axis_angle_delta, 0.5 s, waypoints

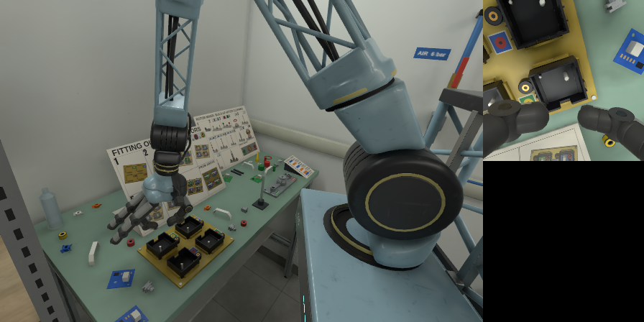R 534 -136 99, 9 10 -99, 72 68 13, 25, tips 0 -25 157, 30 125 157, 0 23 160, -30 124 158. Base. Camera 250 362 584, 12 -89 -43, -98 -17 8

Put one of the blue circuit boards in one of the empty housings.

position: 4.5 9.8 -1.4; rotation: -0.05 0.07 -1.00 19.1; gripper: 2.4; thumb: 0.0 0.0 0.0; index: 0.0 -0.1 0.1; middle: 0.0 0.0 -0.1; ring: 0.0 0.1 -0.1
base: 0.0 0.0 0.0
